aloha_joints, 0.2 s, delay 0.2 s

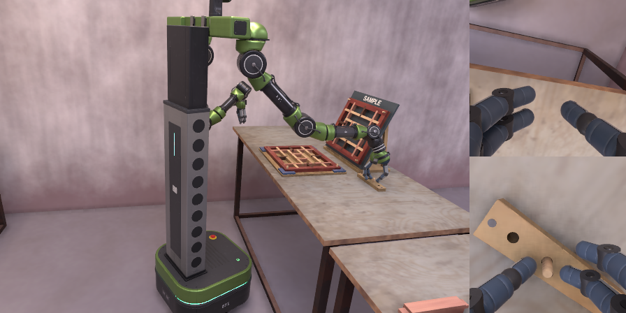R joints 30 39 52 -24 -62 -135, 635 -579 29, 0 6 -100, -37 93 5, 27, tips 0 -19 146, 12 34 147, -12 18 147. L joints -2 -4 132 -41 -103 -121, 440 285 145, 14 3 -99, 28 96 7, 23, tips 0 21 145, 12 -20 147, -12 -19 146. Torso joints 626. Base. Camera -869 -1398 677, 57 75 -34, 81 -59 5
[-0.028, -0.065, 2.305, -0.722, -1.802, -2.117, 0.18, 0.000, 0.021, 0.145, 0.012, -0.020, 0.147, -0.012, -0.019, 0.146, 0.524, 0.677, 0.916, -0.420, -1.084, -2.360, 0.22, 0.000, -0.019, 0.146, 0.012, 0.034, 0.147, -0.012, 0.018, 0.147, 0.626, 0.000, 0.000, 0.000]

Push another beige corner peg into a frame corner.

[-0.028, -0.065, 2.305, -0.722, -1.802, -2.117, 0.18, 0.000, 0.021, 0.146, 0.012, -0.019, 0.147, -0.012, -0.019, 0.146, 0.524, 0.677, 0.917, -0.420, -1.084, -2.360, 0.13, 0.000, -0.011, 0.146, 0.012, 0.033, 0.147, -0.012, 0.011, 0.146, 0.626, 0.000, 0.000, 0.000]
